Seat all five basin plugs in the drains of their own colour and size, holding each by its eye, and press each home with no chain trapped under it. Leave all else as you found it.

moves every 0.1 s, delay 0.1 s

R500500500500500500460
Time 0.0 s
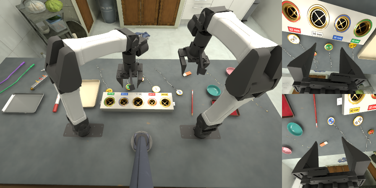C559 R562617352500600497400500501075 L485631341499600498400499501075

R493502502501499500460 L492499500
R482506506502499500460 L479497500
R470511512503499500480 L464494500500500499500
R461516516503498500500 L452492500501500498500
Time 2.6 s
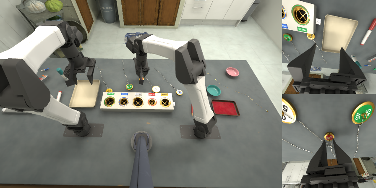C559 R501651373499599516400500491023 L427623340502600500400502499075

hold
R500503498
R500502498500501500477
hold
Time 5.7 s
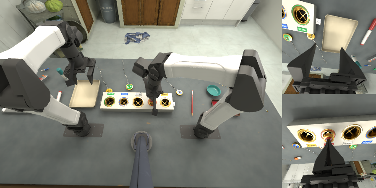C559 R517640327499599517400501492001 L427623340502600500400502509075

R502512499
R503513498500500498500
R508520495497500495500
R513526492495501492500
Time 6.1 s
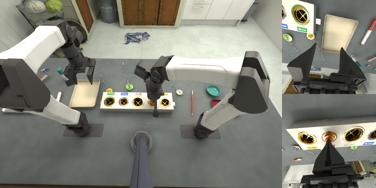C559 R517641326498598518400500492001 L427623341502600500400502503075

R514527491495501491500
hold
hold
R512521493495500493500
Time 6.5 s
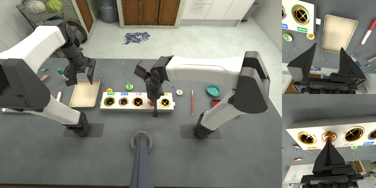C559 R517642327499598518400500492001 L427623341502600500400502503075

R510516494496500494500
R507508496497500496500
R504500499498501497500
R501493500499500498500
R498489502500500500500
R496492504
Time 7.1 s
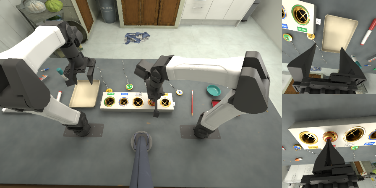C559 R518640326500599517400501492001 L427623340502600500400502503075

hold
hold
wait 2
R498501501
R497505501
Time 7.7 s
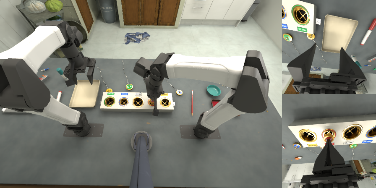C559 R517638327499598517400500492001 L427623340502600500400502502075

R498508501
R500511500
R502513499
R503514498499500498500
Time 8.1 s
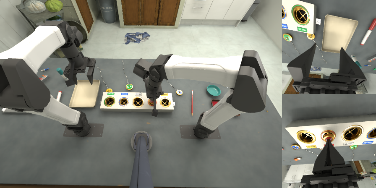C559 R516642327499598518400500492001 L427623340502600500400502502075

R507518494497500495500
R511520492495500493500
R512519491494500493500
R512519490
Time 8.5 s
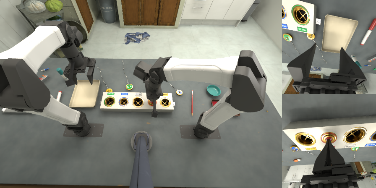C559 R517644327500598518400501492001 L427623341502600500400502502075

hold
hold
R508515492495500495500
R504510495497500497500
R502506496498500498500
R501503498498500499518
R500503498498500500500
R500503498
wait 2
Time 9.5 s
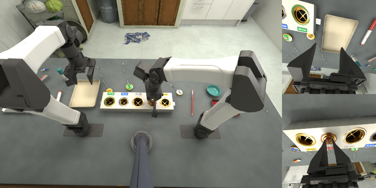C559 R517644327499598517400500492019 L427623340502600500400502502075

hold
R500490499497493498503
R501480501495485498500
R503478515494481499500
R508485530493481499500
R512495542493482498500
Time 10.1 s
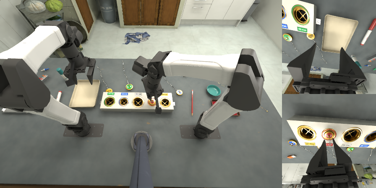C559 R518637331499599511404502473022 L427623340502600500400502502075

R513503545493481498500
R513512545493481498500
R512519540494481499500
R509521526495484499500
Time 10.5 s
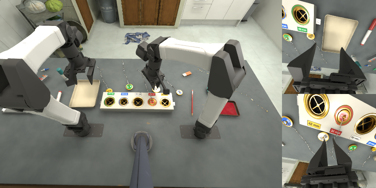C559 R522639348500600501414501449022 L427623340502600500400502502075

R505517512496487499500
R502510505497493499500
hold
hold
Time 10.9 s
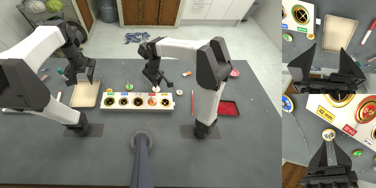C559 R524645353502600496422499437022 L427623340502600500400502502075

hold
hold
R498510501500499501500
R498518501
R501519500
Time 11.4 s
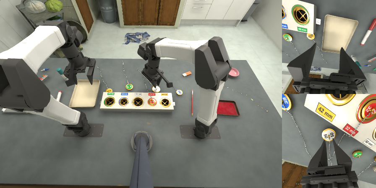C559 R524648353501600497423499436022 L427623340502600500400502501075

R501515499499500500500
hold
hold
R501502500
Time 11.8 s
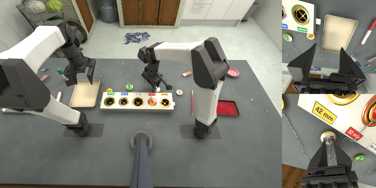C559 R524651353501600497423499436022 L427623340502600500400502502075

R501502500499500500477
hold
hold
hold
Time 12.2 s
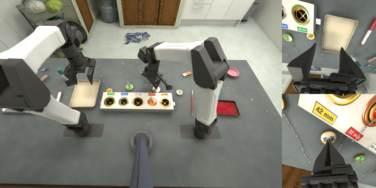C559 R524652353501600496423498436002 L427623340502600500400502501075

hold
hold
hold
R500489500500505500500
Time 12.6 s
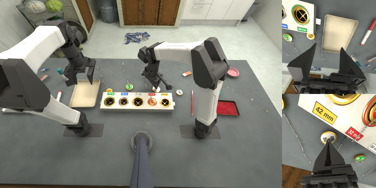C559 R524652353501600496423498436002 L427623340502600500400502501075

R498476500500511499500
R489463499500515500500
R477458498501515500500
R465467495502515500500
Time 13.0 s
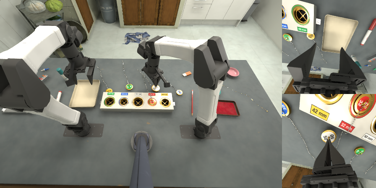C559 R520640353501600496413499451000 L427623340502600500400502502075

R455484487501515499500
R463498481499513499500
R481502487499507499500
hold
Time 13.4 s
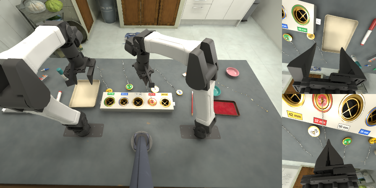C559 R507636348501600497406500466000 L427623340502600500400502501075

hold
R500500500500500500500 L500500500500500500500
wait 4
R514502504500496500522
R528505509500492500500
R538512512499490500500
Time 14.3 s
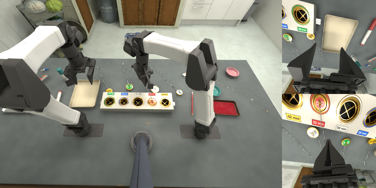C559 R510636348501600497407500462021 L427623341502600500400502501075

R540518513499489500500
R529520509500490501500
R513516504500492501500
R504509502
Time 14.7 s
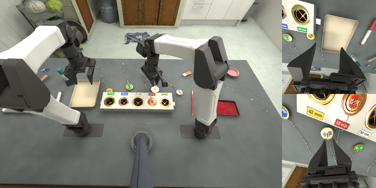C559 R522644353501600496413499450022 L427623341502600500400502501075

R501503500
hold
hold
hold
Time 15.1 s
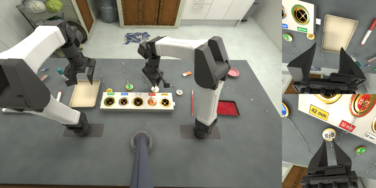C559 R523645353501600496414499448022 L427623341502600500400502501075

R500509499500501500500
R501517498500502500500
R501518498
R500515498
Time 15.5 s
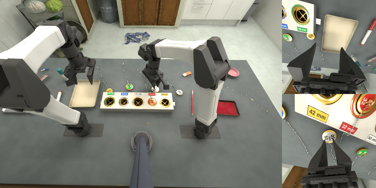C559 R523650352501600496414499450022 L427623341502600500400502501075

R500509500
hold
hold
R500502499499500500478
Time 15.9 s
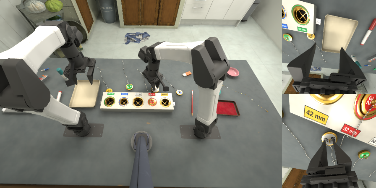C559 R523651353501600496414499450022 L427623341502600500400502501075

hold
hold
hold
hold
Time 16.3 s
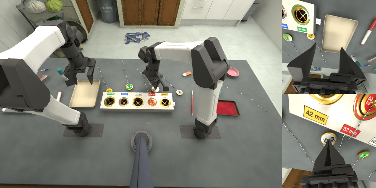C559 R523651352501600496414499450002 L427623341502600500400502501075

hold
R500489500500504499500
R499476500500509499500
R491464500501511500500
R480459499501511500500
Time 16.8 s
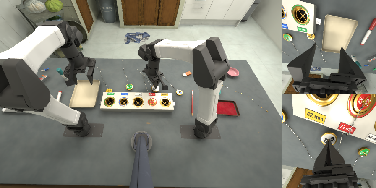C559 R522645352502600495409500458002 L427623341502600500400502501075

R466468495502511500500
R456483487501511500500
R456496474500510499500
R463501465500511499500
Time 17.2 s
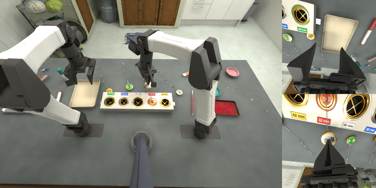C559 R506637347501600497404500472002 L427623341502600500400502501075

R473502457500511499500
R482504454500511499500
R490502462500509499500
R494499475501507500500
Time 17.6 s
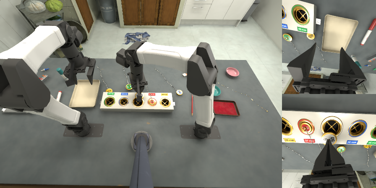C559 R498639331503600496401502485002 L427623341502600500400502501075

R496497487
hold
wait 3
R500499499500501501500
R500500498
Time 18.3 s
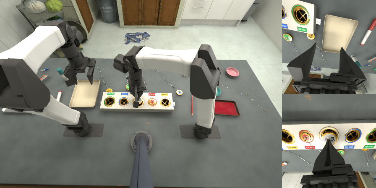C559 R497639328502600497401502489002 L427623341502600500400502501075

R500503498
R500506499
R500508499500500500500
R502510500500500499500
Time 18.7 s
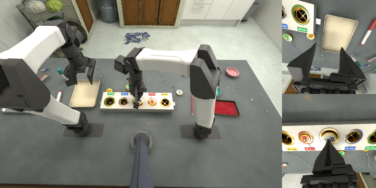C559 R497641327502600497401502489002 L427623341502600500400502501075

R504516498499500496500
R507522499499500494500
R508523499
R508523499498500494500
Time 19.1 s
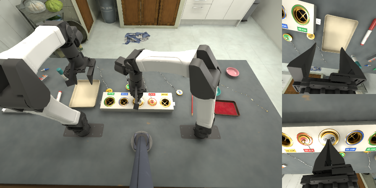C559 R497643327502600497401502489002 L427623341502600500400502501075

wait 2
R505516498499500495500
R504510499499500497500
R503506500499500498500
R501503499500500499518
R501502499
hold
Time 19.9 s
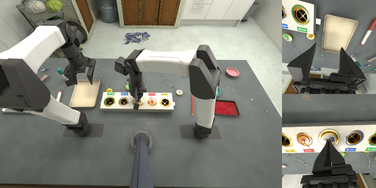C559 R497642327502600497401501489020 L427623341502600500400502501075

hold
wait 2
R502489500500497499503
R505478501500494500500
R518478506500493501500
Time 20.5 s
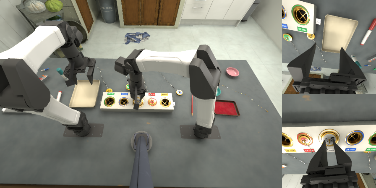C559 R498640327503600496401502487023 L427623341502600500400502501075

R534486509500492501500
R545493515500492501500
R550498516500492501500
R552501516500492501500
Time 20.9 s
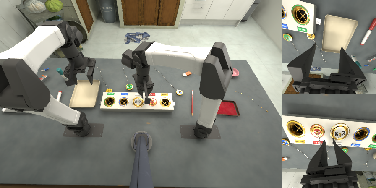C559 R512635332502600496403501476023 L427623341502600500400502501075

R553502515499492501500
R553503515499492501500
R552504515500492501500
R552503515500492501500
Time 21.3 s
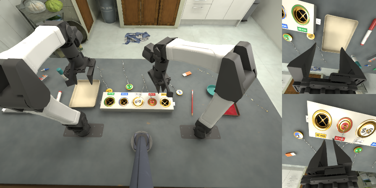C559 R532636339501600496406500466023 L427623341502600500400502501075

R553503516500492502500
R552508515499492502500
R547513513499493501500
R531515507500494501500
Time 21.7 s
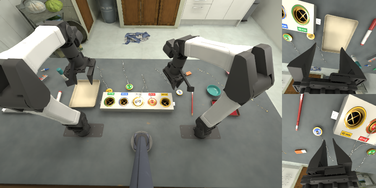C559 R553639345500600496410498456023 L427623341502600500400502501075

R516514503500495501500
R506510500
hold
R499501499500499500500
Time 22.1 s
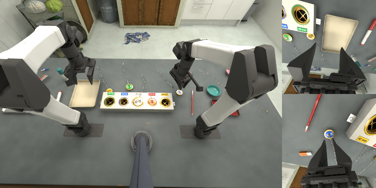C559 R559644347500600496413498451023 L427623341502600500400502501075

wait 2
R499513499
R498523498
R498523498
R499516500
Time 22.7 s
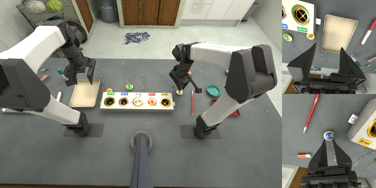C559 R558649346500600496413498451023 L427623341502600500400502501075

hold
R499504499
hold
R500502499499500500477
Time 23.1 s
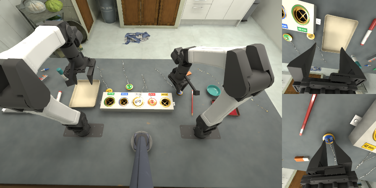C559 R558652347500600496413498451023 L427623341502600500400502501075

hold
hold
hold
hold
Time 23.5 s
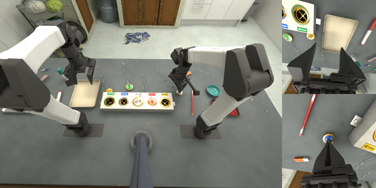C559 R558652347500600496413498451001 L427623341502600500400502501075

hold
R500487502500506500500
R498473505500513500500
R486462509501516500500
R473461509501516499500
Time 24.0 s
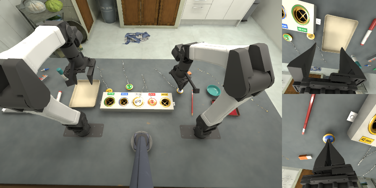C559 R556644348500600496407498463001 L427623341502600500400502501075

R459471507501517499500
R449485503500517499500
R444496500499517499500
R442499500500517499500
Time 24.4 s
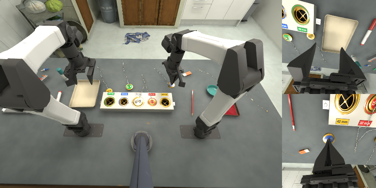C559 R538636350500600496401499485001 L427623341502600500400502501075

R442500500500517499500
R442500500500516499500
R443500499500516499500
R442500498500516499500
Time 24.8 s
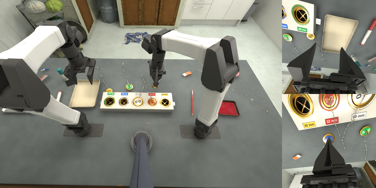C559 R515636350500600497400500508001 L427623341502600500400502501075

R443499497501517499500
R445499494501517498500
R449500482500516499500
R453502469500516499500
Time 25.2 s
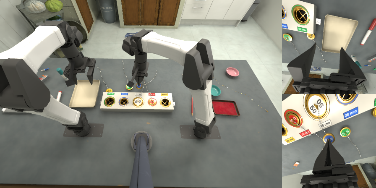C559 R493636347501600497405501531001 L427623341502600500400502501075

R461502458500517499500
R468501455500516499500
R478502463500514499500
R487501476500511499500
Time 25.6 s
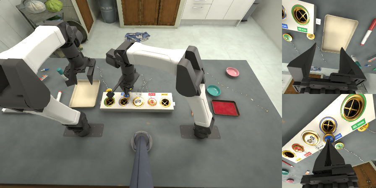C559 R480638331502600497414503551001 L427623341502600500400502501075

R493498488500506500500
hold
R499496499
hold
